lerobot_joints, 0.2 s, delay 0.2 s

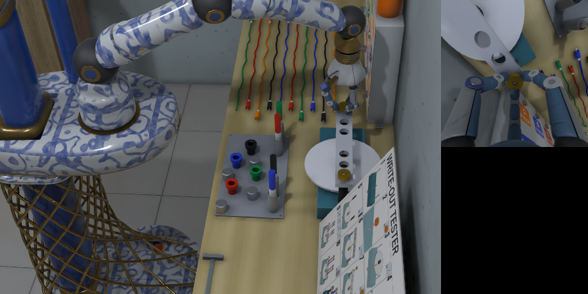R joints 3 56 19 62 -17 65 -98, 658 62 136, 0 0 -100, -38 92 0, 24, tips 0 -19 146, 18 9 147, -17 11 146. Torso joints 574. Base. Camera 544 -1331 1302, -11 72 -68, 99 8 -7
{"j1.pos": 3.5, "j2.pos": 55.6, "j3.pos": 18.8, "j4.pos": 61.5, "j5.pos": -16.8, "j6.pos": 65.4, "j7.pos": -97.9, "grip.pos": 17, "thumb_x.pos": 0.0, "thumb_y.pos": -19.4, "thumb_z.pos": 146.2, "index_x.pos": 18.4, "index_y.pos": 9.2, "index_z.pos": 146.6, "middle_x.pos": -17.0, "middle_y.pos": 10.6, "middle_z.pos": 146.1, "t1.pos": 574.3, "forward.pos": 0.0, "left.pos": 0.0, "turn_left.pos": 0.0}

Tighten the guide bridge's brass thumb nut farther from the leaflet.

{"j1.pos": -1.7, "j2.pos": 54.4, "j3.pos": 8.6, "j4.pos": 61.7, "j5.pos": -8.1, "j6.pos": 64.4, "j7.pos": -53.8, "grip.pos": 7, "thumb_x.pos": 0.0, "thumb_y.pos": -9.8, "thumb_z.pos": 142.5, "index_x.pos": 3.3, "index_y.pos": 1.8, "index_z.pos": 139.8, "middle_x.pos": -3.6, "middle_y.pos": 1.7, "middle_z.pos": 139.5, "t1.pos": 574.3, "forward.pos": 0.0, "left.pos": 0.0, "turn_left.pos": 0.0}
